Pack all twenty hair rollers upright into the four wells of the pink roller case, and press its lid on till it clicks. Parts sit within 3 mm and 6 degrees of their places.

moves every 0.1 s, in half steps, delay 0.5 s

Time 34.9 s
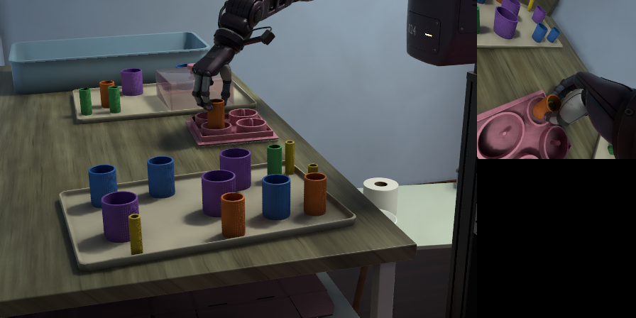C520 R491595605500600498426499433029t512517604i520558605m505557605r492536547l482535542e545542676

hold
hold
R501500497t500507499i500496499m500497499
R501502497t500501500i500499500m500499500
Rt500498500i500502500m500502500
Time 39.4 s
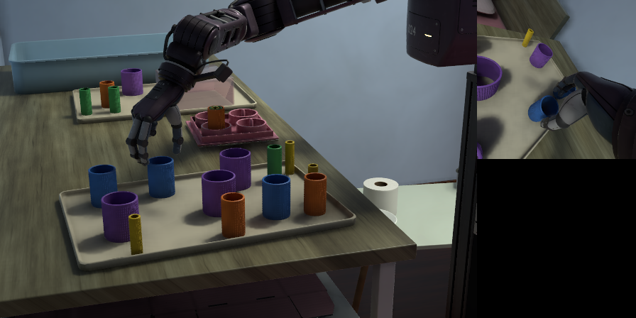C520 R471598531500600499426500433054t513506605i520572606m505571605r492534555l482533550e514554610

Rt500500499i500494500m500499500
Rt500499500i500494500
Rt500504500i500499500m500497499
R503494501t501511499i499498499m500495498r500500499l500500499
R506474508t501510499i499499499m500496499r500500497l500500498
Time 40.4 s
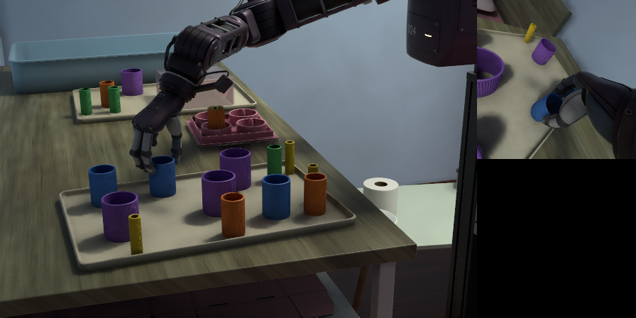C520 R471599532500600500426500433039t513511604i520563605m505562605r492534554l482533549e514555611

R540470631i499494499r500500498l500500498
R541472629t501513498i499493499m500492498r500500498
R540470631r500501498l500501498
R538470628
R537476620
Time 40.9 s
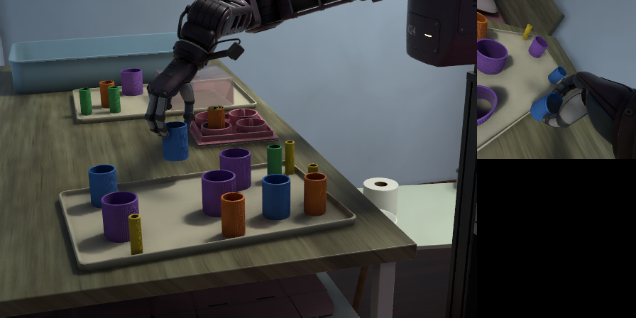C520 R477588555499600500426499432038t513512604i520563605m505563605r492534551l483533546e518549639

R533484606
R525496579m500493498r499501499l500501499
R516506550
R505508522
hold
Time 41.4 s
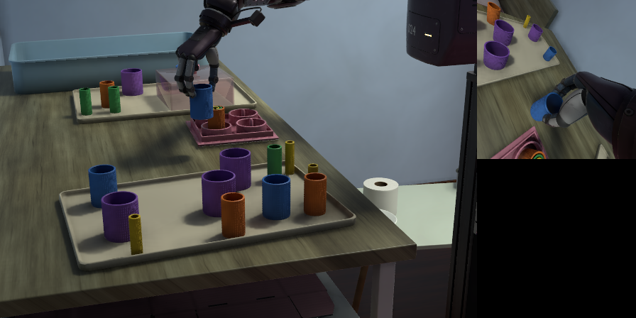C520 R486581586499600500426499432038t513512604i520562606m505562605r492535548l482534544e531544663

hold
R502500499
hold
hold
hold
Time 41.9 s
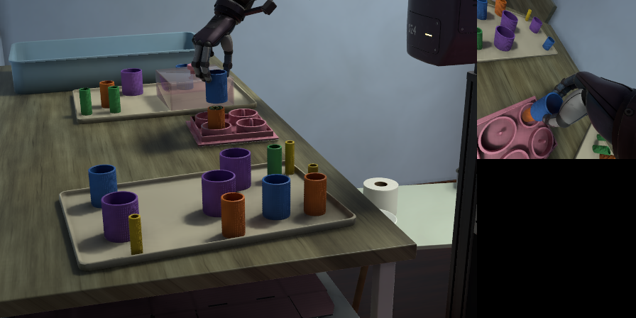C520 R492580605500600500427500432038t513512604i520562606m505562605r491535547l482535543e545538677

hold
R501502497
R500506496501500502500
R500510496
R501510497499500503500
R501510497
R501510497
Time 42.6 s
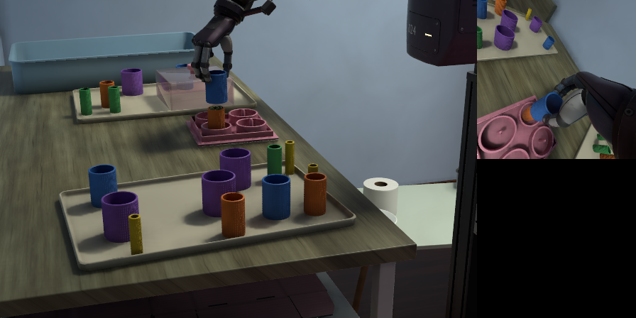C520 R492581605500600500426500432038t513512604i520562606m505562605r491536547l482535543e545538677

R501512497
R501512497
R502512499
R502510499
R502510499
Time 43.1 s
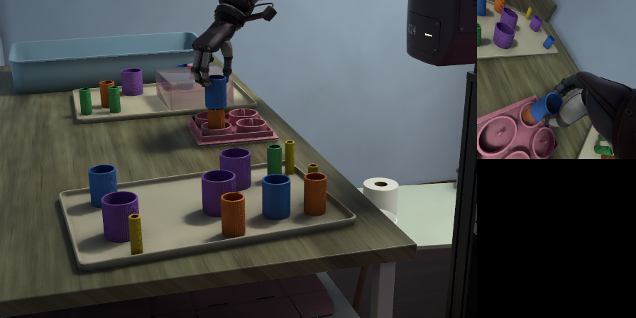C520 R491583604498600500427499432038t513512604i520562606m505562605r491536547l482535543e546539677

R501510497
R501512497
R499512498
R500510500
R502510499
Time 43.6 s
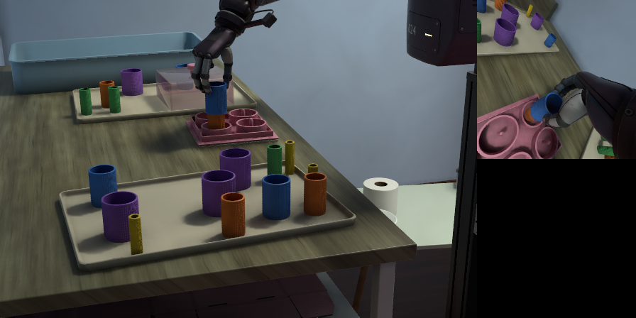C520 R491586605498600500426499432038t513512604i520562606m505562605r491536547l482535543e546540677

R502510499
R501512497
R501512497
R501510497
R501510497
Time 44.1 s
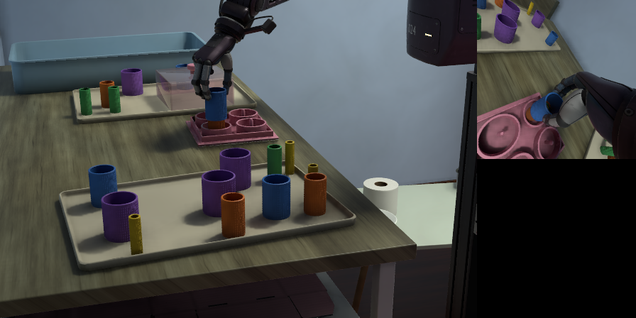C520 R491590605499600500426499432038t513512604i520562606m505562605r491536547l482535543e546541676

R502510499
R502512499
R500512500
R501510497
R501510497
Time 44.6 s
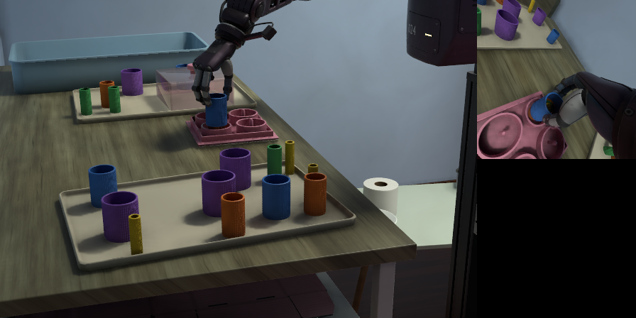C520 R491593605499600500426499432038t513512604i520562606m505562605r491536547l482535543e546542676

R501510497t500513498r500501500
R502512499
R502510499
R502506499
hold
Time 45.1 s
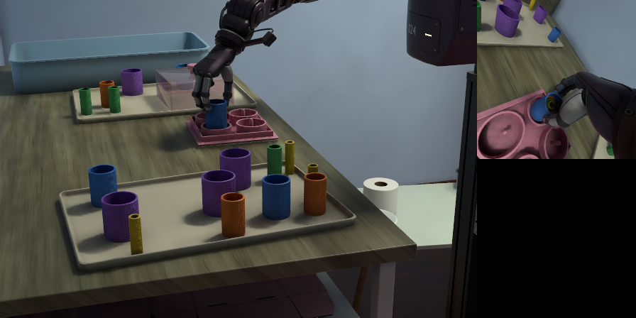C520 R491596605499600500427499432038t513512604i520562606m505562605r491536547l482535543e546543676

hold
hold
R499502498t500507499i500496499m500496499
Rt500501500i500499500m500499500
R501502497t500498500i500502500m500502500
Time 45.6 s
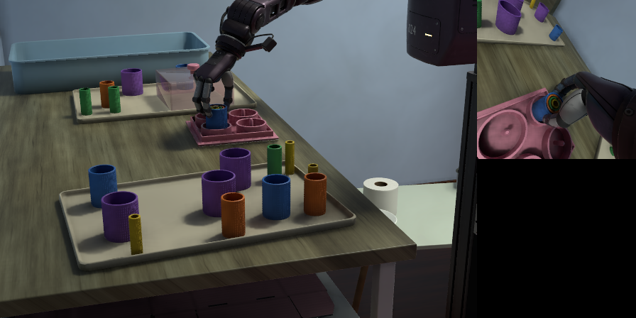C520 R491598605499600500427499432038t513512604i520562606m505562605r491536547l482535543e546544676

Rt500497500i500505500m500504500
Rt500492500i500512500m500511500r500500501l500500501
R501498497t500493500i500509500r500498503l500499503
R501490497t500498500r500497504
R502480499m500502500r500499504l500498504
R500470500r500500503l500500503
R502468499r500500502
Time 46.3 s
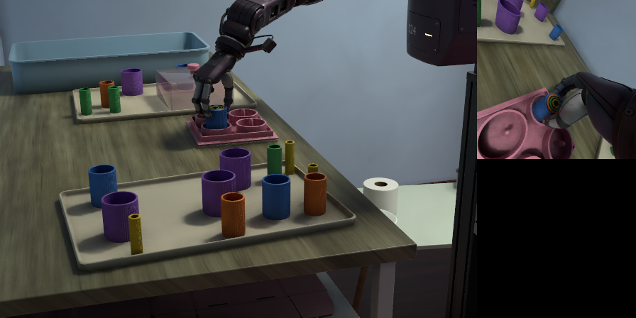C520 R491599605499600500426499432044t512509604i520566606m505565605r491536547l482535543e545544676

R501478497r500500502l501500501
Rl500500501
Rr500500502l500500501
Rl500500501
R504498494500498500500t500506500i500495500m500494500l501499501
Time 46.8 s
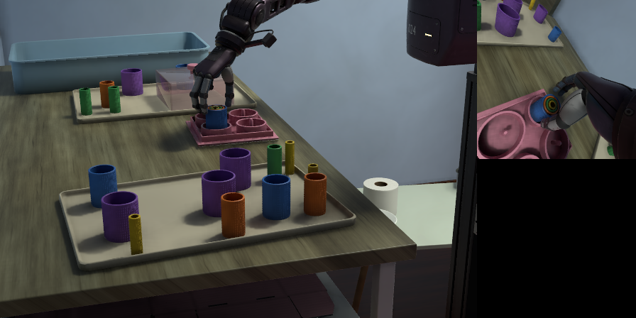C520 R491595605498600500426499432056t512505604i520573606m505573606r492534552l482533547e546543676

R514492478502488499500t500502500i499500500m500499500e492492497
R529486458502472499500t500507500i499498500m500497499r500500499
R548488428500452500500i500496500m500495500r500500501
R566496404500436500500i500496500
R574498392502428499500t500504500i500496500m500495500r500500501
